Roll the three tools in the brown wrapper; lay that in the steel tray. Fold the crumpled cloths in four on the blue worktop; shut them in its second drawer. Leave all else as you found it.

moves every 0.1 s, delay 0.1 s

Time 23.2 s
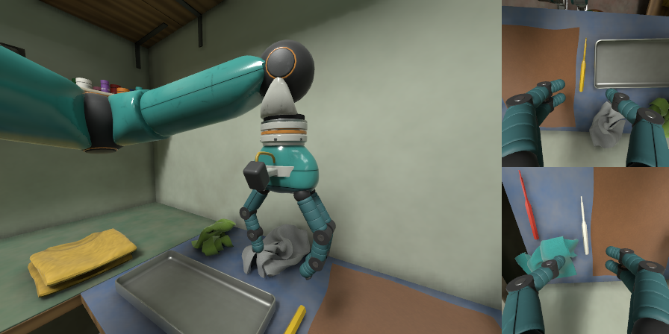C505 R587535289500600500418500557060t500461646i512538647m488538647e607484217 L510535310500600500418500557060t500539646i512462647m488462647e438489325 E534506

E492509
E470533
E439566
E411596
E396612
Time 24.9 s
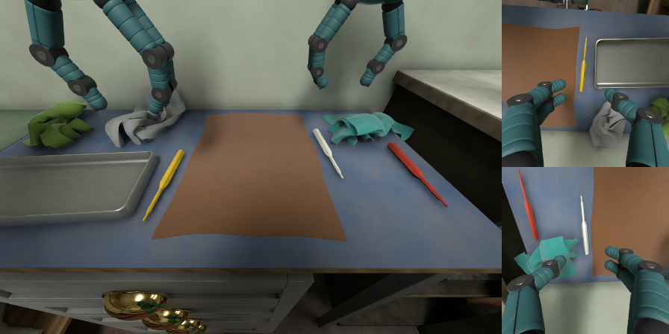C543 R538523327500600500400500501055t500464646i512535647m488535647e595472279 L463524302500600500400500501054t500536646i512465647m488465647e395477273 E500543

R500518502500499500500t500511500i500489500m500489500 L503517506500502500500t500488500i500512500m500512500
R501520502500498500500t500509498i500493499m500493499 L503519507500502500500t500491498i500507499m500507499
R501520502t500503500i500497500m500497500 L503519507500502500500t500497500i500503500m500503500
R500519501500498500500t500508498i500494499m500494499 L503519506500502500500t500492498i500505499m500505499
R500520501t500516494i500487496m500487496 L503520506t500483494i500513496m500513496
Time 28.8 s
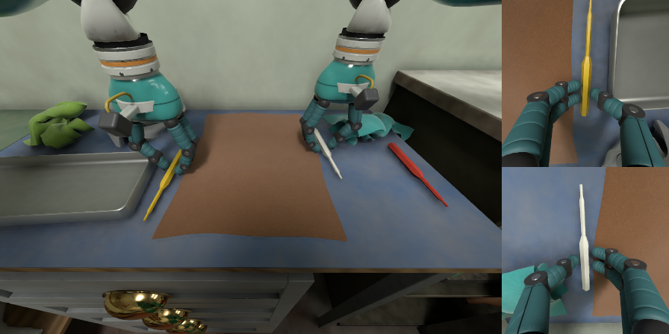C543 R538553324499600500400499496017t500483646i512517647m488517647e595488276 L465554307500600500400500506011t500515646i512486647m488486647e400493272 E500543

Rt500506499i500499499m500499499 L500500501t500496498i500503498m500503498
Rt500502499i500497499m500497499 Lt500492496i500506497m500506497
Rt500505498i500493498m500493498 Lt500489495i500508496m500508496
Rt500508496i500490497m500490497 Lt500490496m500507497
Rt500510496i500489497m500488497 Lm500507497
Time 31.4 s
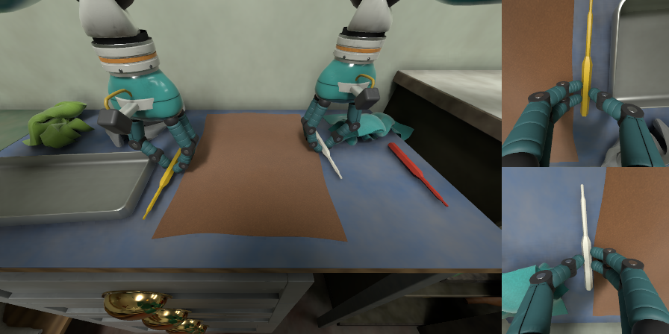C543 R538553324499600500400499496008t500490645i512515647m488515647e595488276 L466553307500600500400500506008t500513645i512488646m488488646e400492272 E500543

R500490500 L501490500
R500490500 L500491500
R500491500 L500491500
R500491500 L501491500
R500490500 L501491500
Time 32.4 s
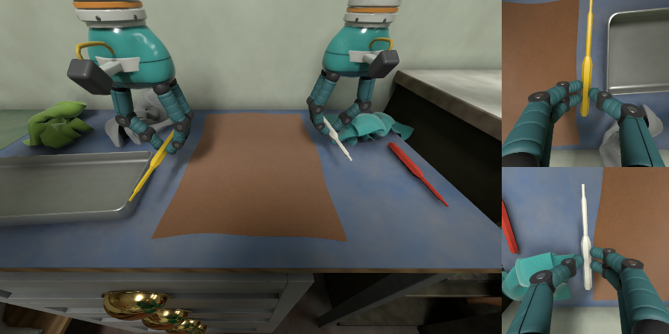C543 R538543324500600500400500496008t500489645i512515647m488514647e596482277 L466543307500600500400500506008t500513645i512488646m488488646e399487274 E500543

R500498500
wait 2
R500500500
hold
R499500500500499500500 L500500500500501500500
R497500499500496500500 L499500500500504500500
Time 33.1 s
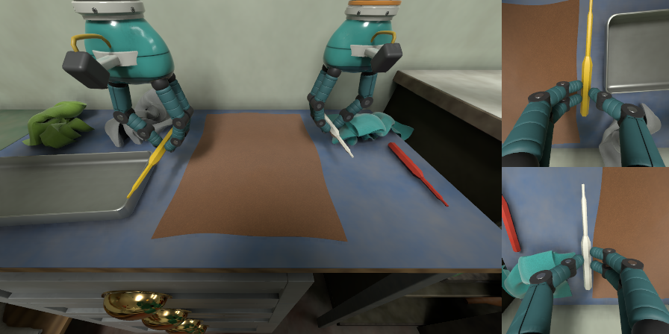C543 R538542324500600500400500496008t500489645i512515647m488514647e596481277 L466542307500600500400500506008t500513645i512488646m488488646e399487274 E500543

R493501497500492500500 L498500499500508500500
R490501495500489500500 L498500498500511500500
R488500494500486500500 L498499498500513500500
R488500494500485500500 L498499498500515500500
R488500495500485500500 L497499497500515500500
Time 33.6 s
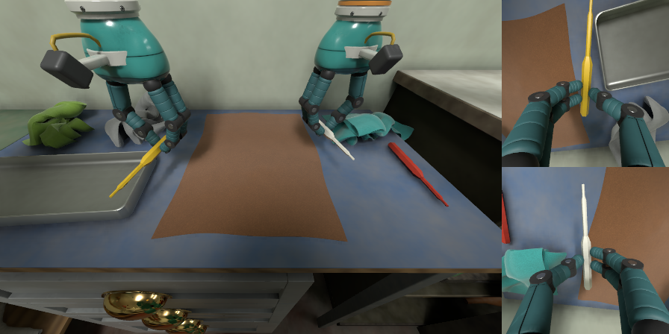C543 R533542322500600500403500474008t500489645i512515647m488514647e594481278 L465541307500600500404500528008t500513645i512488646m488488646e398486273 E500543

R488500495500486500500 L497500497500514500500
R488500495500486500500 L497500498500514500500
R488500495500485500500 L498500498500515500500t500490496i500506498m500507498
R488500495500485500500 L498499498500515500500
R488500494500486500500 L497499498500514500500
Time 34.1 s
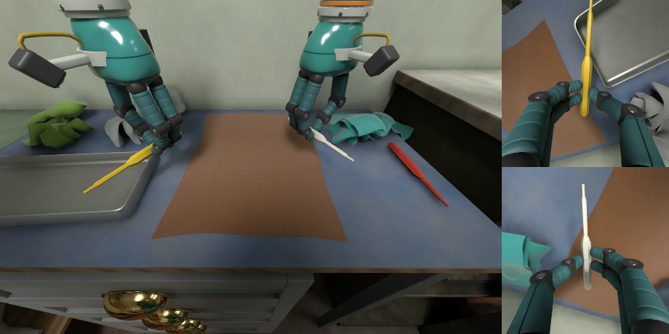C543 R527542319500600500414500449008t500489645i512515647m488514647e590481280 L463541305500600500415500553008t500513645i512488646m488488647e396484272 E500543

R488501494500486500500 L497499498500514500500
R488500495500485500500 L497499497500514500500
R489500495500485500500 L498499498500514501500
R488500494500486500500 L498499498500515501500
R488500494500486500500 L498499498500515500500
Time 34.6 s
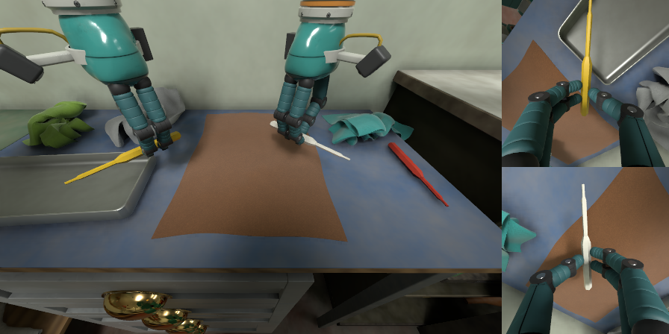C543 R521542316500600500429500430008t500489645i512515647m488514647e587481281 L462541304500600500430500571008t500513645i512487647m488488647e395483272 E500543

R488500495500485500500 L497500497500514500500
R488500495500485500500 L497500497499514500500
R488500495499486500500 L497500498499514500500
R488500495500486500500 L497499498500514500500
R488501494500486500500 L498499498500514500500
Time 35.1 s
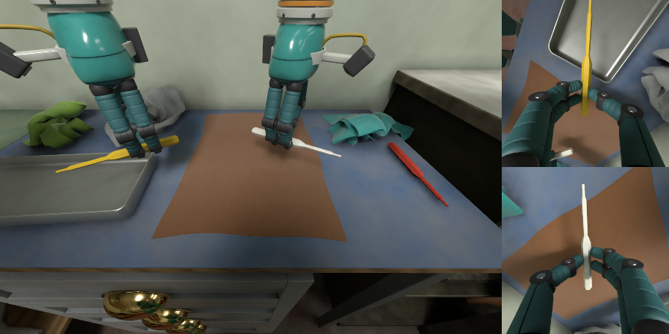C543 R514542313500600500451500413008t500489645i512515647m488514647e583481283 L461540303500600500452500588008t500513645i512487647m488488647e393482271 E500543

R486502493500485500500 L498499498500514500500
R485502493500485500500 L497499498500515500500
R483504493500486500500 L497499497500515500500
R482505492500486500500 L497499497500514500500
R482506491500485500500 L497499498500514500500
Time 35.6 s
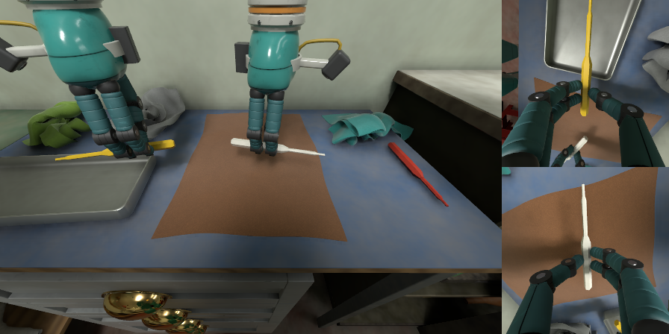C543 R506543310500600500476500403008t500489645i512515647m488514647e577482284 L459540301500600500478500597008t500513645i512487647m488488647e392481270 E500543

R482506492500485500500 L498499498500514500500
R483505493500487501500 L499500498500513500500
R487504494500491501500 L499500499500510500500
R493503496500495500500 L499499499500505500500
L499499499500502500500
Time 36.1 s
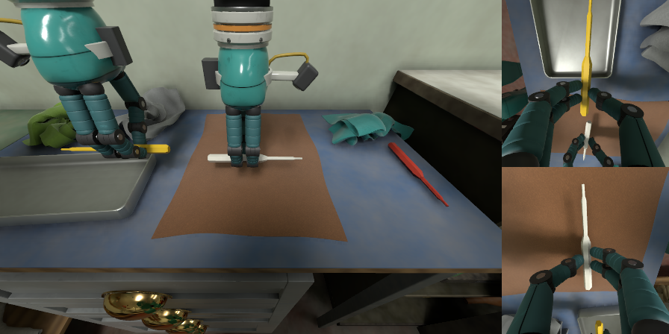C543 R498546306500600500499500400008t500489645i512515647m488514647e569483285 L458539301500600500500500600008t500513645i512487647m488488647e390480269 E500543

L500500500
hold
hold
R500502500
R500504500e499498500
R500507500
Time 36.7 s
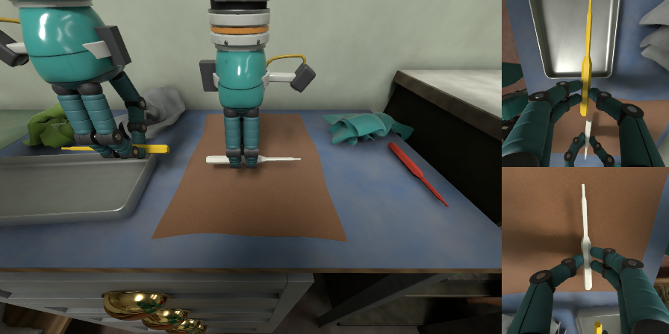C543 R497547306500600500499500400008t500489645i512515647m488514647e569483285 L458539301500600500500500600008t500513645i512487647m488488647e390480269 E500543

R500508500
R500511499
R500509500
R500507500
R500505500
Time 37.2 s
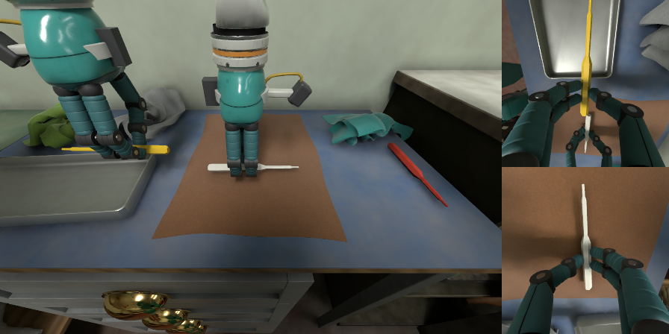C543 R497551306500600500499500400008t500489645i512515647m488514647e569486285 L458540301500600500500500600008t500513645i512487647m488488647e390480269 E500543

R500503500
hold
hold
hold
Rt500505498i500495498m500495498 Li500507498m500508497
Rt500499500i500499500m500499500
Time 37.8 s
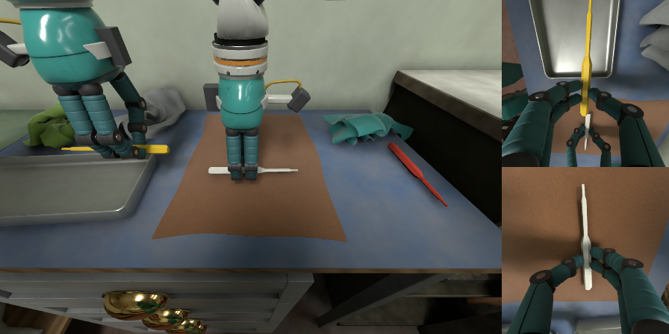C543 R497553306500600500499500400008t500489645i512515647m488514647e569486284 L458540301500600500500500600008t500513645i512487647m488488647e390480269 E500543

Rt500499500i500502500m500502500
Rt500498500i500503500m500503500
Rt500497500i500504500m500504500
Rt500493500i500505500m500505500
Ri500502499m500503499
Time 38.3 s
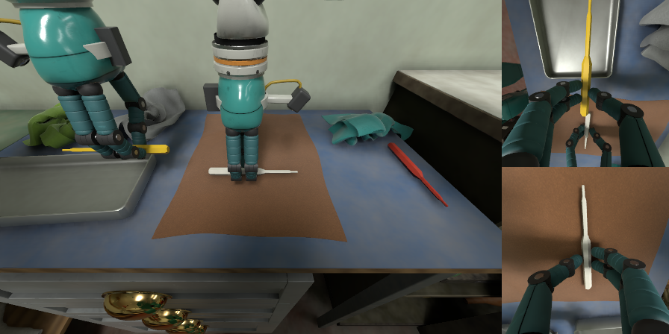C543 R497553306500600500499500400014t500486646i512517647m488517648e569486284 L458540301500600500500500600008t500513645i512487647m488488647e390480269 E500543

Rm500501499
hold
Rm500499500
hold
hold
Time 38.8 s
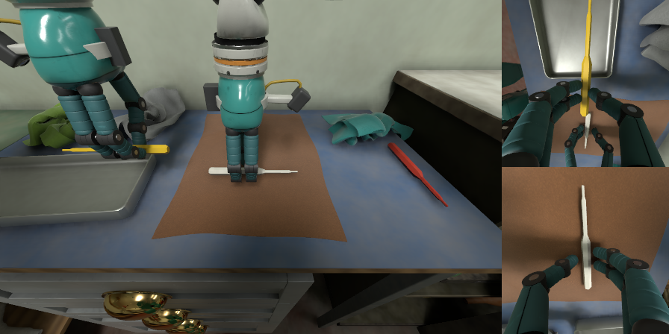C543 R497552306500600500499500400022t500480646i512519646m488519647e569486284 L458540301500600500500500600008t500513645i512487647m488488647e390480269 E500543

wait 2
R500495500t500496500i500503500m500503500 L502500500
R500489500 L506500500
R501483500 L510500500
R504480501 L513500499
R508481501500503500500 L513500499
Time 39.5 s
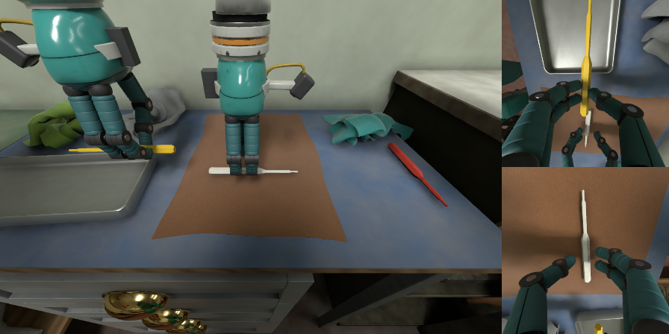C543 R498547306500600500499500400028t500477646i512522646m488522647e569484285 L461540300500600500500500600008t500513645i512487647m488488647e392480270 E500543

R513484501500507500500 L514500499
R519490502500510500500 L514501499
R523494502499512500500 L514501499
R526497502499513500500 L513501499
R527497502500513500500 L514500499
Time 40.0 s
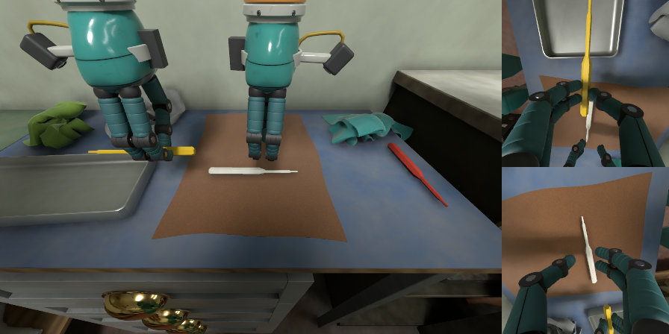C543 R507541307500600500483500401029t500476646i512522646m488522647e577480284 L469540300500600500500500600008t500513645i512487647m488488647e398482274 E500543

R527497502500513500500 L514500499
R526497502500513499500 L514501499
R526497502500513499500 L514501499
R526497502500513500500 L514501499
R527497502500514500500 L514502499
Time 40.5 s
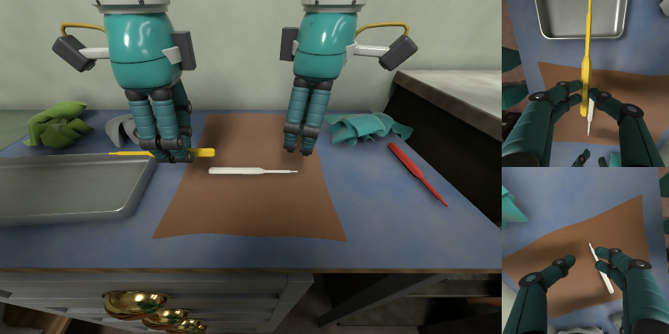C543 R522539308500600500459501409029t500476646i512522646m488522647e590479280 L476540299500600500500500600008t500513645i512487647m488488647e404483277 E500543

R526497502500514500500 L514502499
R526497503500513500500 L513502500
R526498503499513500500 L513502500
R525499502499513500500 L514503499
R523500502500514500500 L513503499
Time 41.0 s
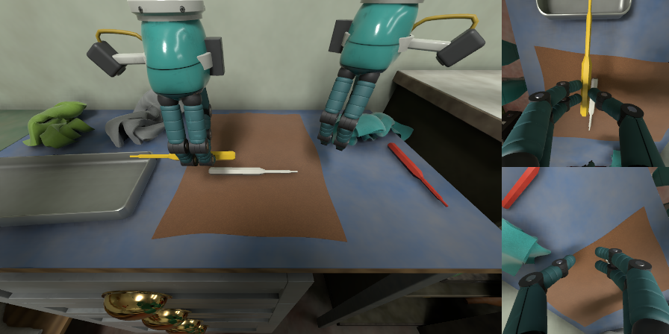C543 R537538309500600500436500423029t500476646i512522646m488522647e603478274 L484542299500600500500500600008t500513645i512487647m488488647e412485280 E500543

R522503502500514500500 L513503499
R521504502500515500500 L513503499
R520505501500515500500e513497491 L514503499
R520505501500515500500 L514503500e513498504
R520505502500514499500 L514503499e513498504
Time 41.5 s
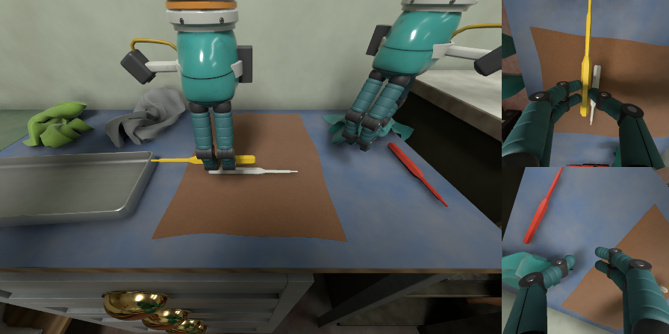C543 R547539310500600500419500442029t500476646i512522646m488522647e609477269 L491543299500600500500500600008t500513645i512487647m488488647e417486282 E500543

R520505502500515499500 L513502499
R520507501500515500500 L513504499
R520505502500515500500 L513503500
R521505502500515500500 L514503499
R520505502500514500500 L514502499
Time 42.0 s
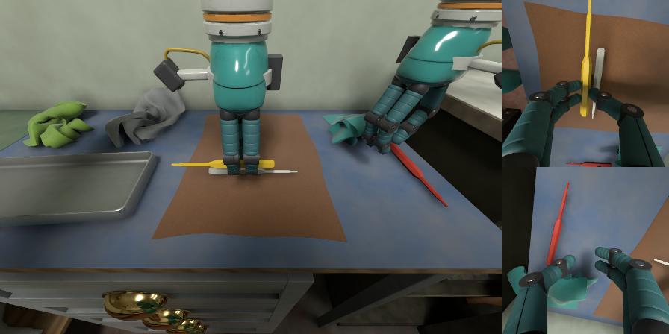C543 R559543311500600500405500469029t500476646i512522646m488522647e616477263 L499545298500600500500500600008t500513645i512487647m488488647e425487284 E500543

R520505502500514500500 L514502500
R520506501500515500500 L513503500
R520506501500515500500 L513503499
R519505501500514500500 L513503499
R516504502500511500500 L510502499
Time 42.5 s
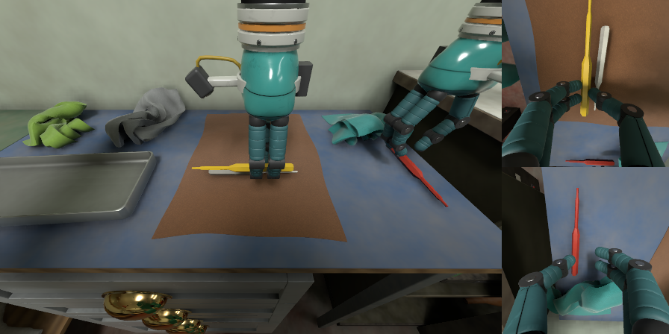C543 R570546311500600500400500496029t500476646i512522646m488522647e621477258 L506547298500600500500500600008t500513645i512487647m488488647e432487285 E500543

R510503501500508500500 L507502499
R505501500 L503501500
hold
hold
hold
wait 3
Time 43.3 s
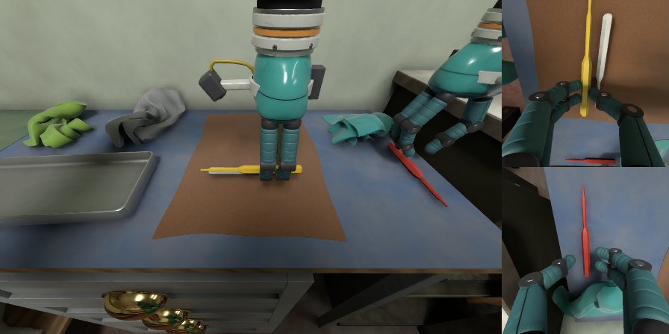C543 R573546312500600500400500503029t500476646i512522646m488522647e622477257 L508547298500600500500500600008t500513645i512487647m488488647e434488285 E500543

hold
L500501500
L500503500
L500506500
L500507500
L500508500t500492497i500508497
L500508500
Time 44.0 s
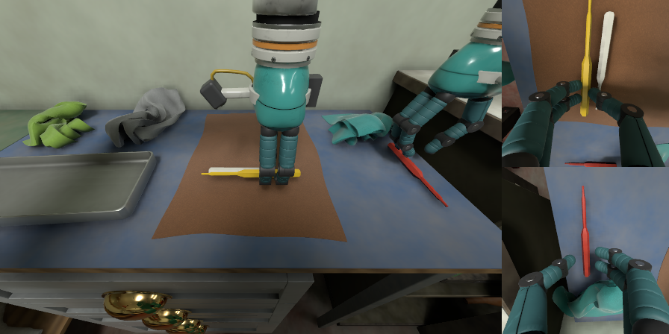C543 R573546312500600500400500503029t500476646i512522646m488522647e622477257 L508550298500600500500500600008t500513645i512487647m488488647e434489284 E500543

L500508500
L500507500
L500505500
L500504500
hold
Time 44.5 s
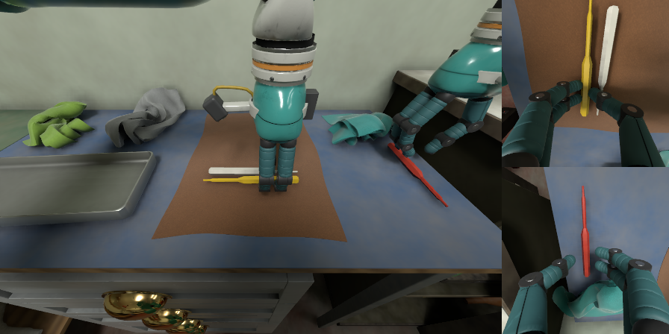C543 R573546312500600500400500503029t500476646i512522646m488522647e622477257 L508553298500600500500500600008t500513645i512488647m488488647e434491284 E500543

hold
hold
Lt500495498i500504498m500504498
Lt500500501i500501500m500501500
Lt500502500i500498500m500498500
Lt500503500i500497500m500497500
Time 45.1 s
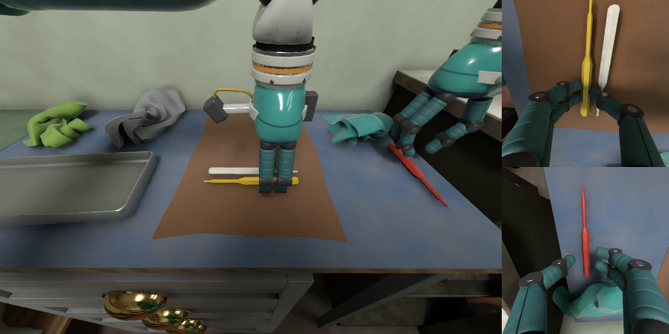C543 R573546312500600500400500503029t500476646i512522646m488522647e622477257 L508554298500600500500500600010t500515646i512487647m488487647e434491284 E500543

Lt500503499i500496500m500496500
Lt500503500i500495500m500495500
Li500497500m500497500
hold
Lt500501500
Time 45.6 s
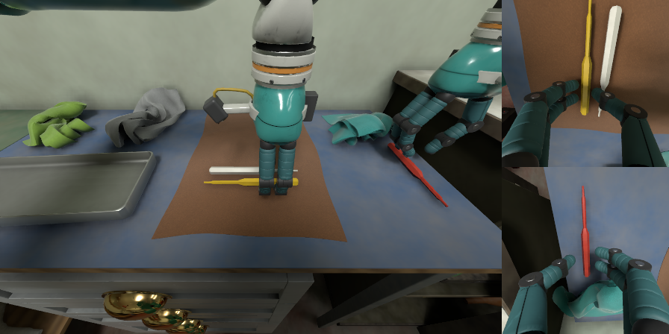C543 R573546312500600500400500503029t500476646i512522646m488522647e622477257 L508554298500600500500500600019t500518646i512482647m488482647e434491284 E500543

hold
hold
hold
hold
R500501500 L500495500
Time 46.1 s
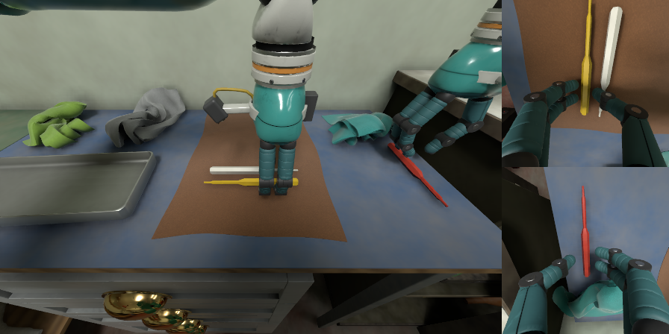C543 R573546312500600500400500503029t500476646i512522646m488522647e622477257 L508554298500600500500500600020t500519646i512482647m488482647e434491284 E500543

L499490499
R500502501 L498484499
R500503501 L495480498
R500504500 L490482497
R500504500 L485486495
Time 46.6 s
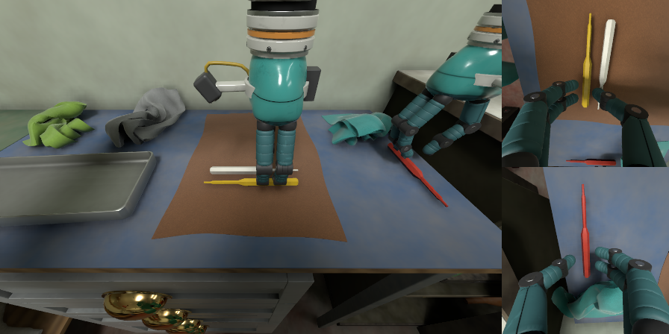C543 R573548312500600500400500503029t500476646i512522646m488522647e622478257 L505546297500600500500500600020t500519646i512482647m488482647e431487285 E500543

R500503500 L481491493
R499503500 L477494492
R499503500 L475495491
R500503501 L475495492
R500503501 L475495492
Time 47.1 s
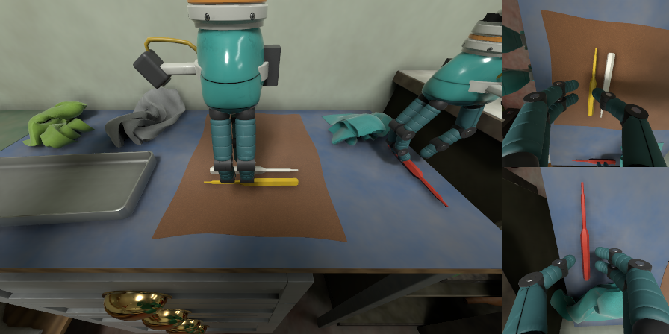C543 R573549312500600500400500503029t500476646i512522646m488522647e622479257 L495542293500600500500500600020t500519646i512482647m488482647e422486283 E500543

R500504500 L475496491
R500503500 L475496492
R500503500 L475497492
R500503500 L475499492
R500504500 L475500493
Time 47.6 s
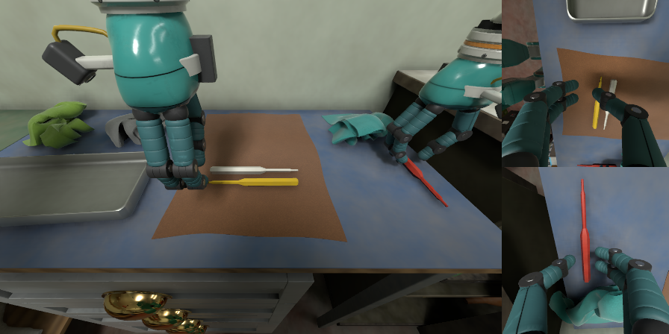C543 R573551312500600500400500503029t500476646i512522646m488522647e621480257 L480540288500600500500500600020t500519646i512482647m488482647e405484278 E500543

R500503501 L474501493
R500503501 L474501493
R500503500 L474501493
R500504500 L474502492
R500503500 L475502492
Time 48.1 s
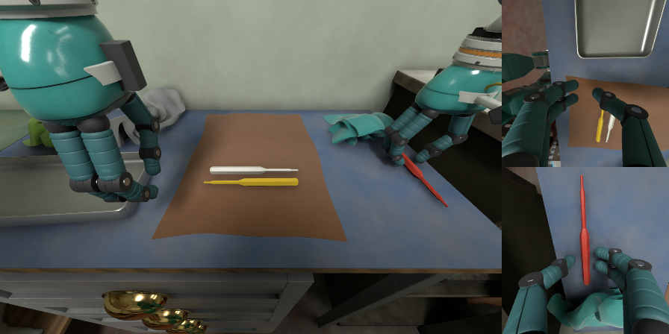C543 R573553313500600500400500503029t500476646i512522646m488522647e621481257 L466540284500600500500500600020t500519646i512482647m488482647e392482270 E500543

R500503500 L476501493
R500502500 L480500495
R500502500 L486501496
L493501498
Rt500501500
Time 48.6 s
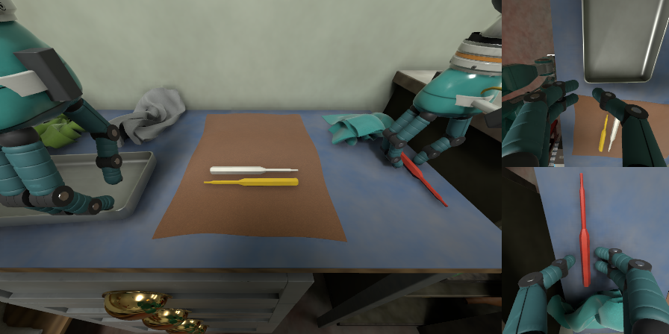C543 R573554313500600500400500503029t500476646i512522646m488522647e621481257 L457541282501600500500500600020t500519646i512482647m488482647e384480264 E500543

R500502500500501500500
hold
R500502500500500500500t500501499
Rt500505499i500496500m500496500
Rm500495500
Rt500504500i500495500
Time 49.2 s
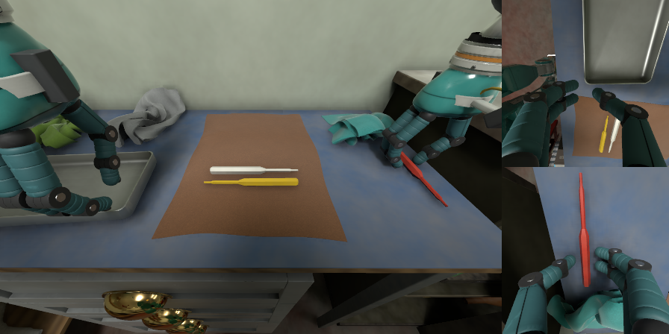C543 R573554313500600500400500503025t500479645i512521646m488521647e621481257 L456541282500600500500500600020t500519646i512482647m488482647e384480263 E500543

Rt500504500i500495500m500495500
Rt500504501i500495500m500495500
Rt500504500i500495500m500494499
Rt500504500i500495500m500494499
R502502500t500505500i500495500m500494499
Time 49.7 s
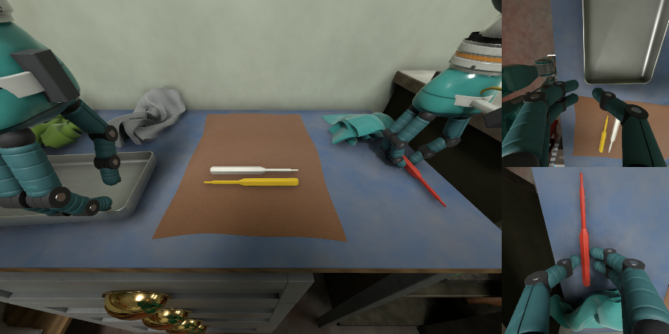C543 R572553313499600500400499503015t500485645i512514647m488519647e621481257 L457541282500600500500500600020t500519646i512482647m488482647e384480264 E500543

Rt500499500i500501500m500495500
Rt500499500m500496501
Rt500503499i500496499m500499500
Rt500508497i500493498m500497498
Rt500511496i500491497m500495497
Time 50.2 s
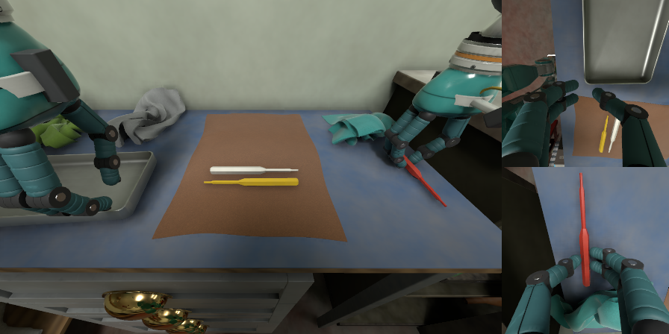C543 R573553313500600500400500503011t500486646i512514647m488514647e621481257 L457541282500600500500500600020t500519646i512482647m488482647e384480264 E500543

Rm500493497
Ri500491497
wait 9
R501500500
R501498500
R501494500
R500491500
